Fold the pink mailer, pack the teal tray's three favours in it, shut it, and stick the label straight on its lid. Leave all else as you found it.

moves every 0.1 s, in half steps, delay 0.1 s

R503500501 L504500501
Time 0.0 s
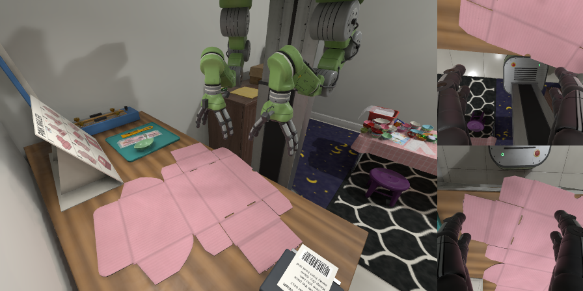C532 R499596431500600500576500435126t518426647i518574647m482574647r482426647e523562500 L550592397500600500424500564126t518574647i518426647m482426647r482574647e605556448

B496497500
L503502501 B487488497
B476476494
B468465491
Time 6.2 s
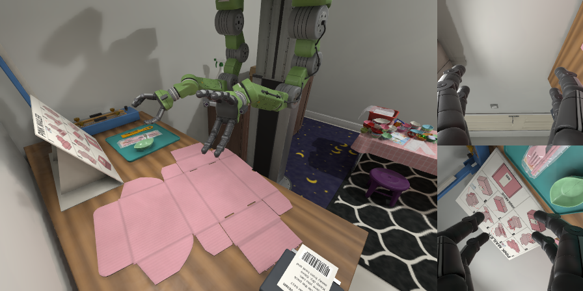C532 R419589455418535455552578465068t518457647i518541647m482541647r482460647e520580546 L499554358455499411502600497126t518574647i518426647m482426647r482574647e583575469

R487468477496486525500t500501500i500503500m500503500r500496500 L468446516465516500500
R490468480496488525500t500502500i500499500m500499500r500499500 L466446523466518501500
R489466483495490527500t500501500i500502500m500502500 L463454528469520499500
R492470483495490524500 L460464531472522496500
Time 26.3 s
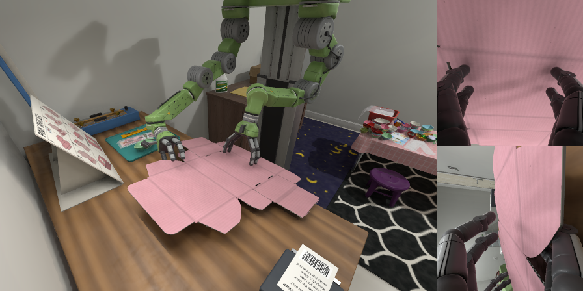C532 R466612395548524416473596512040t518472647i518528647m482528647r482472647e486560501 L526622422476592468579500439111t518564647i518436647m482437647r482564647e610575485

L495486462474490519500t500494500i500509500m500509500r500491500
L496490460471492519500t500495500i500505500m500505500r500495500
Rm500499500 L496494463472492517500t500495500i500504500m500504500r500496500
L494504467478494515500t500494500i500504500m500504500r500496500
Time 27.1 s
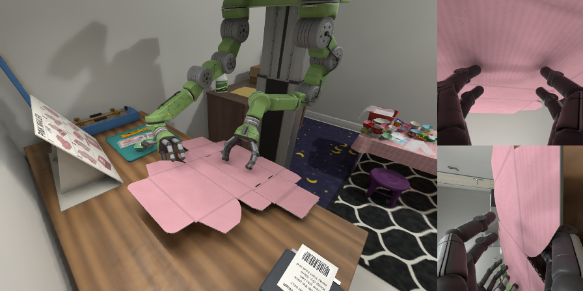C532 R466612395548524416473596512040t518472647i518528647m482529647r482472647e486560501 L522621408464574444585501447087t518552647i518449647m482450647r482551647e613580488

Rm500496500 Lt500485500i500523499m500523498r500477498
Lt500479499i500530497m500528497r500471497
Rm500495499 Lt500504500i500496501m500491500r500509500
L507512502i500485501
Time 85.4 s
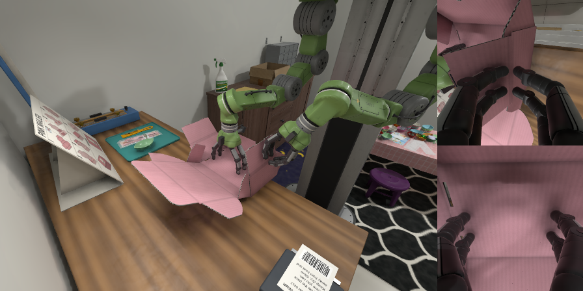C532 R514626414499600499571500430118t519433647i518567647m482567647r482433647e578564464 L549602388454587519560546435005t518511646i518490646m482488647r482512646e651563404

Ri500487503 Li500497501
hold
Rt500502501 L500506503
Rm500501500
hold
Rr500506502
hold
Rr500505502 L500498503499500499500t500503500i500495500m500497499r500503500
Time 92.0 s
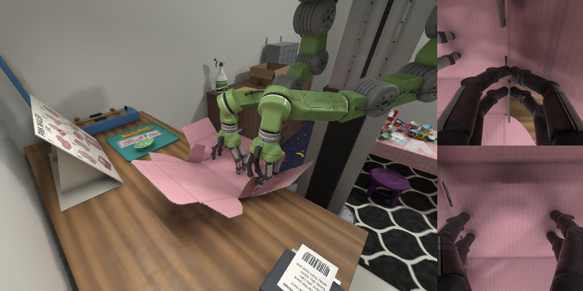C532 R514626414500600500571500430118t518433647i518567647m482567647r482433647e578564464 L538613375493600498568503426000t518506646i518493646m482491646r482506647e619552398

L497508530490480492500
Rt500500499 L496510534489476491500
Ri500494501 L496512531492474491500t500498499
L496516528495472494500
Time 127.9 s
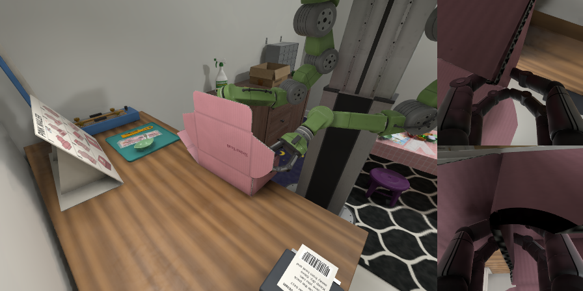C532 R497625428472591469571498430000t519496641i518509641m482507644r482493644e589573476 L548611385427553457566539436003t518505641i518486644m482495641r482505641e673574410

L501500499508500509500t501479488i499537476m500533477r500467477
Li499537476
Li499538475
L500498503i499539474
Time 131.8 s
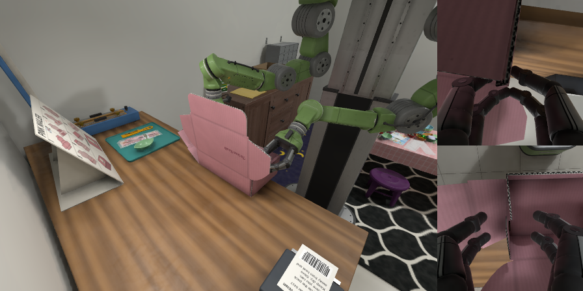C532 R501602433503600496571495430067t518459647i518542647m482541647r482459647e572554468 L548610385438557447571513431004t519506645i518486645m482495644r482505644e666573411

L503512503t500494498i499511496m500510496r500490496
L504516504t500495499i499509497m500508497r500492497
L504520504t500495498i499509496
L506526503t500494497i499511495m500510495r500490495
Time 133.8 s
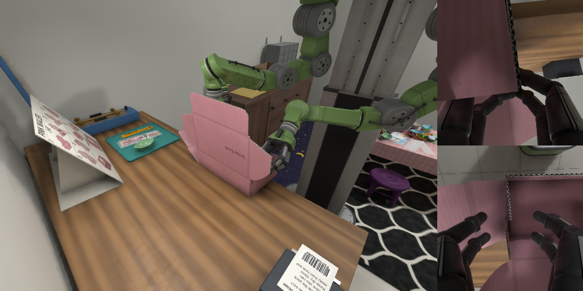C532 R502602433503600496571495430067t518459647i518542647m482541647r482459647e572554468 L546611386447554434571486431004t518508645i518488643m482502640r482511647e656573413

hold
L513548502t500494498i500506498m500503499r500490496
L513546502t500499500i500501500m500501500r500499500
L513542505t500501500i500499500m500499500r500501500
L515536505502500493500t500499499i500499500m500499501r500498499
L515532505t500499499m500496502r500497499
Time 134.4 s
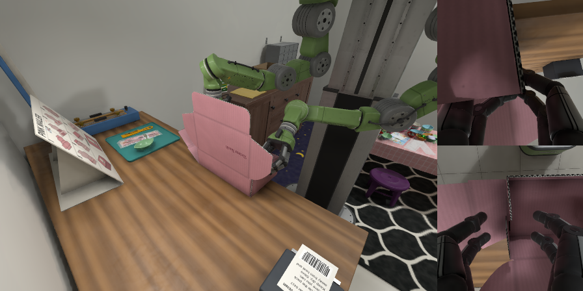C532 R501602433503600496571495430067t518459647i518542647m482541647r482459647e572554468 L546611386448555435571485431007t518511646i518488643m482504638r482515648e656573413

L517524506t500498499
L517504506t500504499i500494501m500487505r500503499
L514482503t500513500i500486502m500471508r500510499
L513462493506500495500t500520500i500477502m500459508r500516499
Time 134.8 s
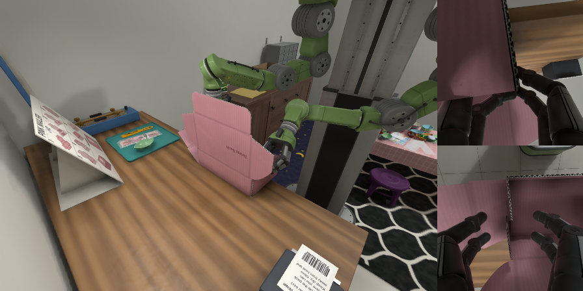C532 R501602433503600496571495430067t518459647i518542647m482541647r482459647e572554468 L547611387449556435571484431013t518513645i518484644m482500639r482515647e657573413

L518456484512498492500t500520501i500476502m500464504r500519499
L530470470518496487500t500518500i500478501m500477501r500519499
L541484459523496481500t500517501i500481501m500484501r500519500
L547492451528496480500t500518500i500482500m500486500r500519500
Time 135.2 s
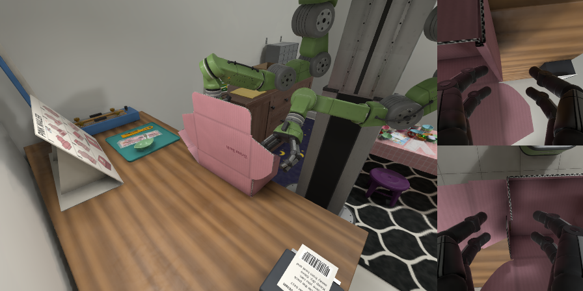C532 R501602433503600496571495430067t518459647i518542647m482541647r482459647e572554468 L551604382455566440570486430064t518538646i518457647m482460646r482537646e659570412

R511502498 L549494450529496479500t500514500i500485500m500488500r500515500
R535494470 L547494451529498479500t500508500i500489499
R562486440 L549494453529498479500m500496500
R576480426 L550494451529496479500r500501500
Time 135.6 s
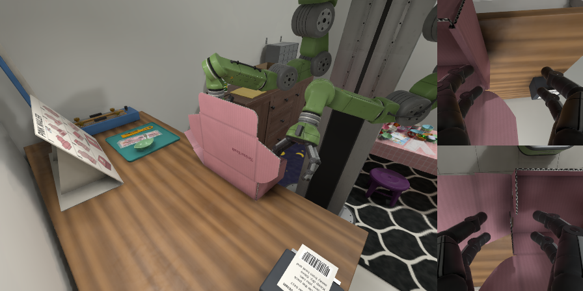C532 R507600426503600497571496430067t518459647i518541647m482541647r482459647e575553467 L562602370469585458569490429101t518554647i518437646m482447646r482554647e660565409

R577480424e493494460 L550494448531496477500i500502500
R576482423500500497500e491498457 L549494450531496477500i500504501e454482474
R574482424 L547496451529496479500i500506501
R576482426e487496450 L545496451529496476500i500506500
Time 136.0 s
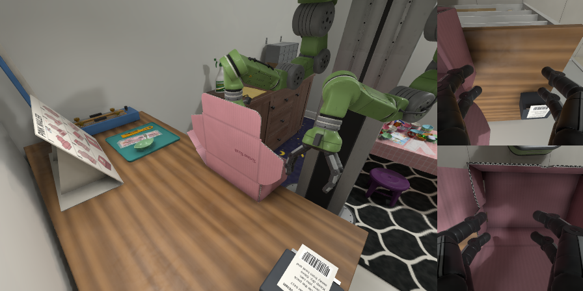C532 R522595409503600497571496430067t518459647i518541647m482541647r482459647e579551463 L572601359484596478570495429098t518554647i518440647m482446647r482554647e655560405

R571482430 L546496450529496476500i500506500
R547490457 L549496453529496479500
R520498487 L547496457528496480500
L531498474518498487500
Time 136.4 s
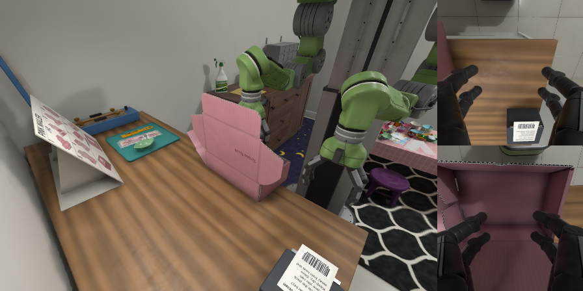C532 R531592398503600497571496430067t518459647i518541647m482541647r482459647e581550460 L581600349499600496571498430093t518554647i518445647m482446647r482554647e649553398

hold
hold
hold
hold
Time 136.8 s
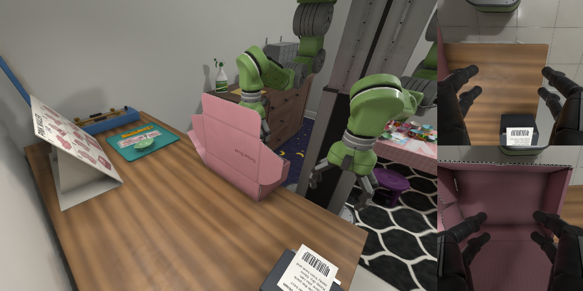C532 R531592398504600497571495430067t518459647i518541647m482541647r482459647e581550460 L583599347503600501571499430092t518554647i518445647m482446647r482554647e646550394

B500495500
B501487500
B501478499
B502469499
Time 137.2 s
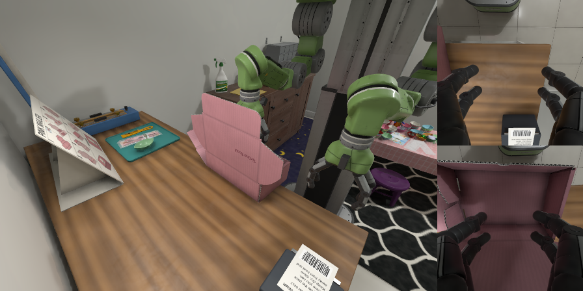C532 R529592400503600497571496430067t518459647i518541647m482541647r482459647e579550461 L581600349503600502571499430092t518554647i518445647m482446647r482554647e644550396

B502460499
B502453499
B502447498
B503442498
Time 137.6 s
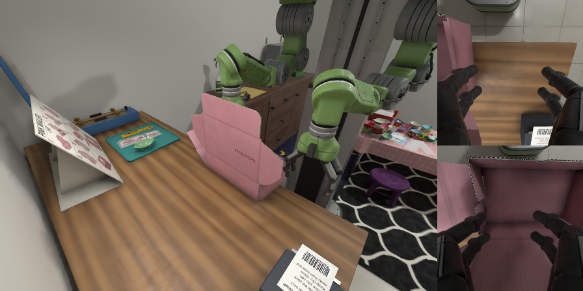C532 R514592412504600497571495430067t518459647i518541647m482541647r482459647e567550472 L566600361503600501571498430092t518554647i518445647m482446647r482554647e632550406

R505502506 B503438499
B503435499
B503435498
L505502506 B503435498
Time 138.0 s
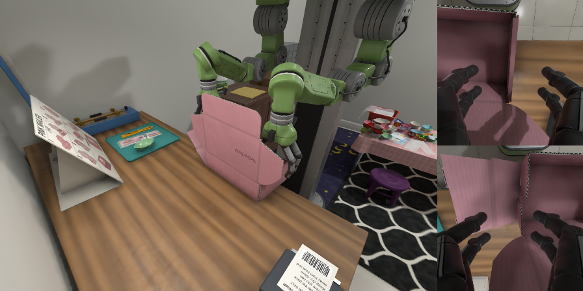C532 R494592431504600497571495430067t518459647i518541647m482541647r482459647e548550490 L546599379503600501571498429092t518554647i518445647m482446647r482554647e612550424

B503436498
B503439499
B503443499
B503449499
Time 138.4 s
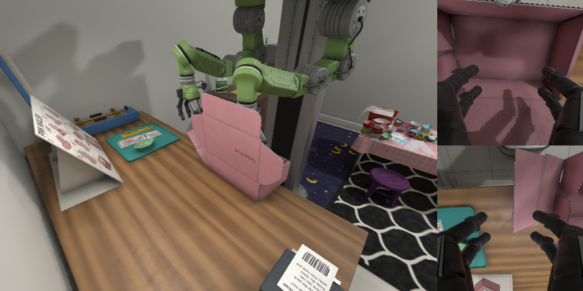C532 R473593449504600497570495429067t518459647i518541647m482541647r482459647e527550508 L525599398504600501570498429092t518554647i518445647m482446647r482554647e591550442

B503455499
B502463499
B501471499
B501480499
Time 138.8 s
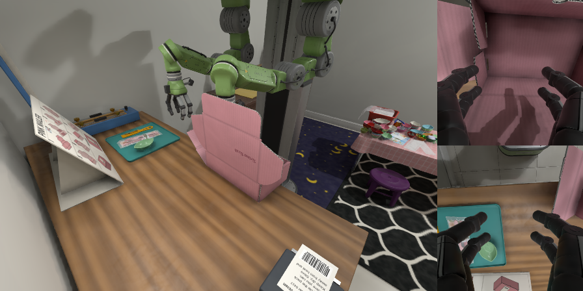C532 R459593462504600497570495429067t518459647i518541647m482541647r482459647e512550521 L511599410504600501570498429092t518554647i518445647m482446647r482554647e577550455

B501489500
hold
hold
hold
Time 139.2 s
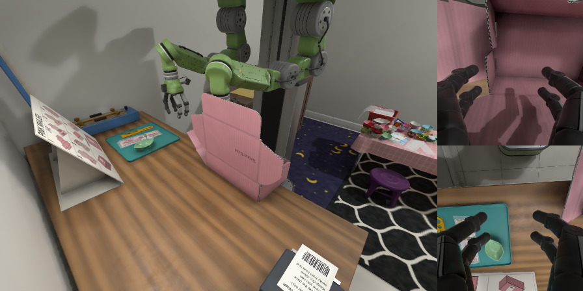C532 R457592464504600497570495429067t518459647i518541647m482541647r482459647e508550525 L508599413504600501570498429092t518554647i518445647m482446647r482554647e572550458

hold
hold
hold
R530502491496500498500 L542502483499500501500
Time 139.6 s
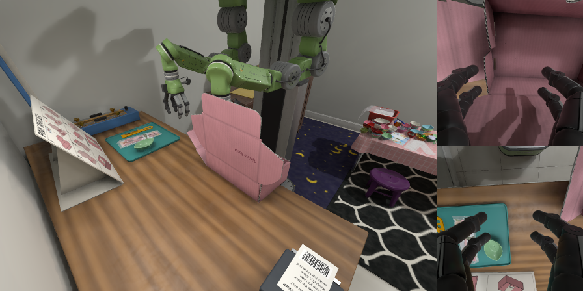C532 R457592464504600497570495429067t518459647i518541647m482541647r482459647e508550525 L508599412503600501570498429092t518554647i518445647m482446647r482554647e572550458

R559504475492500497500 L580504460
R574506468489502497500 L599506450500500503500
R574506468487502495500 L598506449498500504500
R572506471489500494500 L590512453
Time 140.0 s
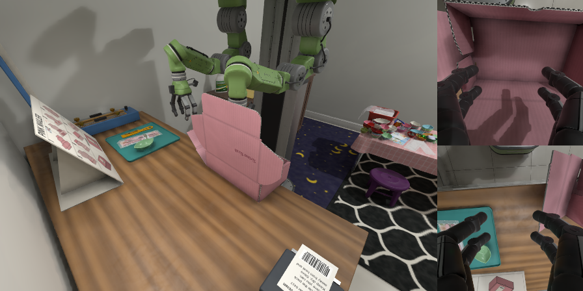C532 R468593458505599491569489429067t518459647i518541647m482541647r482459647e512551526 L523600403501600501570500429092t518554647i518445647m482446647r482554647e579551459

R569508471489500494500 L579522461499500501500
R567508469487500495500 L550546475
R564508472487500495500 L524572491
R541506486 L508582500
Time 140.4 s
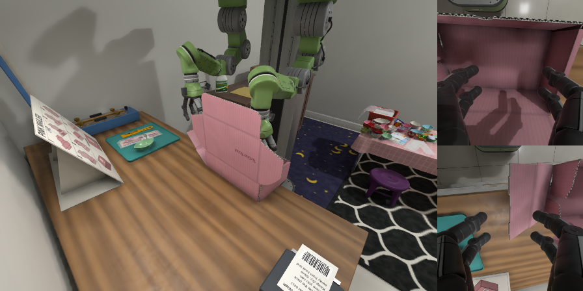C532 R483594449509598481569480430067t518459647i518541647m482541647r482459647e517554529 L536609395500600501570501429092t518554647i518446647m482446647r482554647e585557459

R517504498 L504580502
R504502504 L503568500
L506556500
L504532502
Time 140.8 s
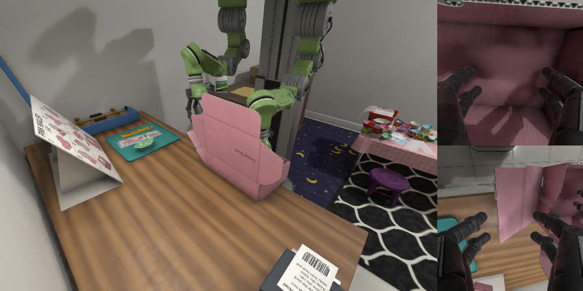C532 R485594448509598480569479430067t518459647i518541647m482541647r482459647e518554529 L537622394500600501570500429092t518554647i518446647m482446647r482554647e585562460

hold
hold
hold
L503504506
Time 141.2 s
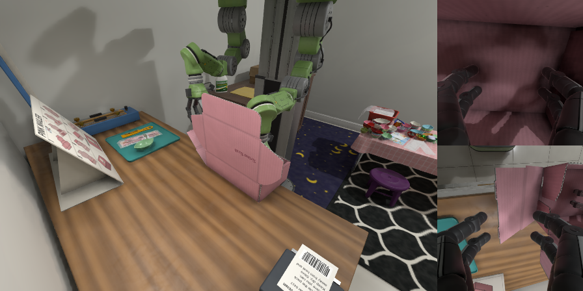C532 R485594448509598480569479430067t518459647i518541647m482541647r482459647e518554529 L537625394500600500570500429092t518554647i518446647m482446647r482554647e585564460

L501508504
L501512504
L503514503
L504516504
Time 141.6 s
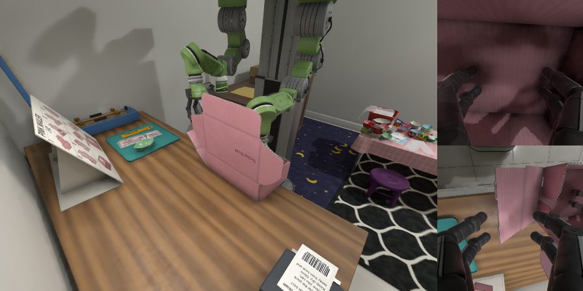C532 R485594448509598480569479430067t518459647i518541647m482541647r482459647e518554529 L537626394500600500570500429093t518554647i518445646m482446646r482554647e585564460

L503520506
hold
L504520504
L504520504i500501501
hold
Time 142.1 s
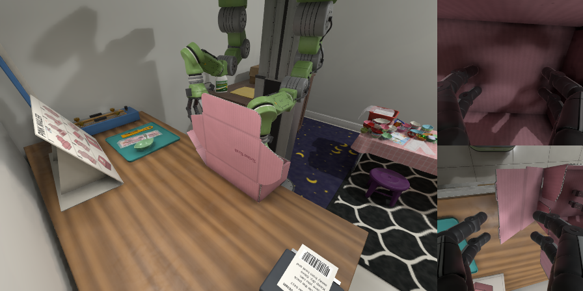C532 R485594448509598480569479430067t518459647i518541647m482541647r482459647e517554529 L537626394499600500570500429093t518554647i518445646m482446646r482554646e585565460

hold
R501532501495502494500 Lm500500501
R503558500490504490500 L503522506i500502501
R509560497488506487500e488540490 Le481504477
R514544489486504488500 L503520506r500500501
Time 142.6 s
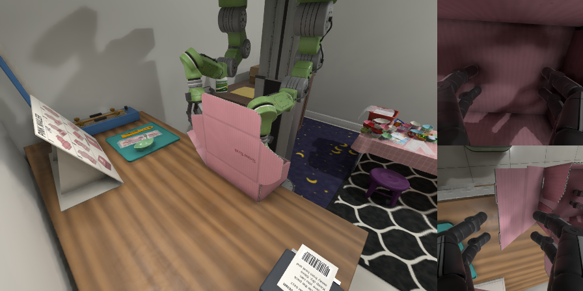C532 R485601448514596476566473430067t518459647i518541647m482541647r482459647e518559531 L537626394499600500570500429093t518554647i518445646m482446646r482554646e585564460

R525518477489502491500
R533492468495500494500 L504518504i500502501
R541466464499500499500
R542450460503500503500
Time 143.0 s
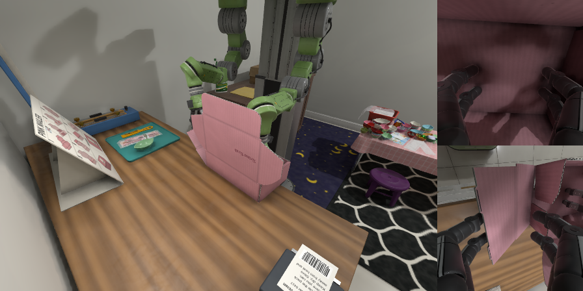C532 R490604443519593470563465431067t518459647i518541647m482541647r482459647e518561531 L537626394499600500570500429093t518554647i518446646m482446647r482554646e585564460

R547450456505500506500 Li500502501m500499500r500500501
R551456452505500506500
R554470449 L503520506
R555484448 Li500503501
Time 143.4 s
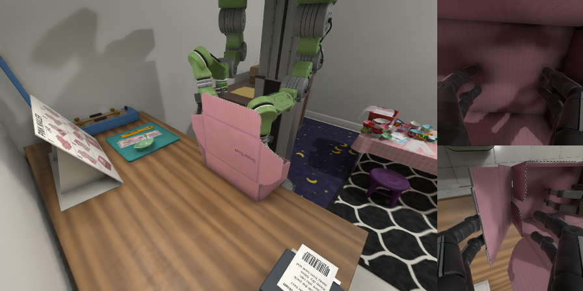C532 R499593434516595472564469430067t518459647i518541647m482541647r482459647e518555523 L537626394499600500570500429093t518554647i518445647m482446647r482554647e585564460

R552498451496500496500
R547508456490500490500t500499500i500501500m500501500r500499500
R538516464484500483500
R528520474479500481500
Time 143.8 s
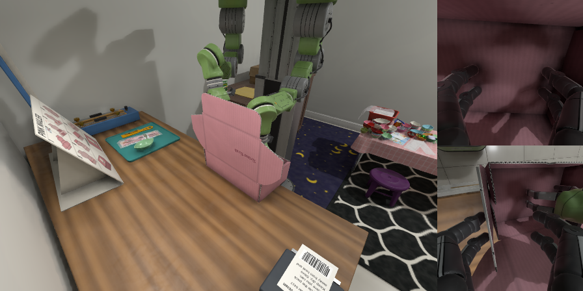C532 R509591422518594470563466431067t518458647i518541647m482541647r482459647e519554516 L537626394500600500570500429093t518554647i518445647m482446647r482554647e585564460

R517522486482500484500m500501500
R509522495488500490500t500501500i500499500m500498500r500502500
R506522497492500494500m500500499r500501500
R507524499496500496500m500499500 L504520504
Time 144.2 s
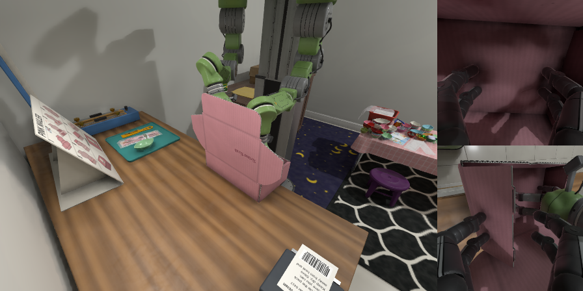C532 R513594418528587459559451436067t518459646i518542647m482541647r482459647e518559518 L537626394500600500570500429092t518554647i518446647m482446647r482555647e585564460

R506524500497500497500t500505500i500492499m500492499r500508499
R504524502t500509499i500487498m500487499r500513498
R503524503t500510499i500486498m500486498r500514498
R503520503t500501501i500500501m500501501r500499501
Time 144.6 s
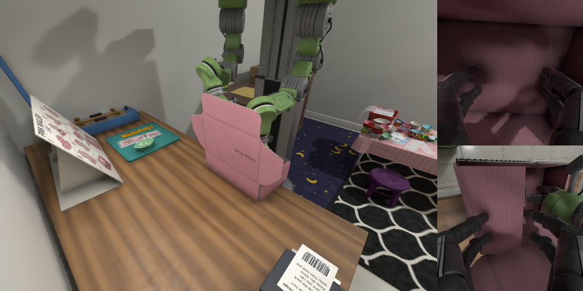C532 R514597417529586458558449437056t518463646i518535646m482535646r482465646e518560519 L537626394500600500570500429092t518554647i518446647m482446647r482555647e585564460

R500514503i500505501 Lm500498500
R500512503t500500501i500503501m500504501r500496501
R500514506t500500501 Lr500499500
R500514506501500501500t500501501i500497500m500497500r500503500 Li500503501
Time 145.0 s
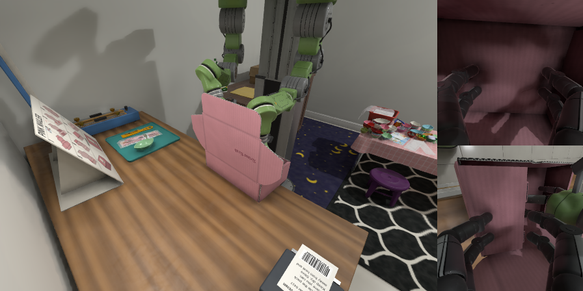C532 R513599418530586458558449437050t518468646i518534646m482534647r482466647e518560519 L537626394500600500570500429092t518554647i518446647m482446647r482554647e585564460

R500512506t500502500i500495499m500495499r500505499
R500512506t500509498i500485497m500484497r500516497
R500512506t500519495i500471491m500471491r500529491
R501512504501500501500t500521493i500470489m500470489r500531489 Lm500499500
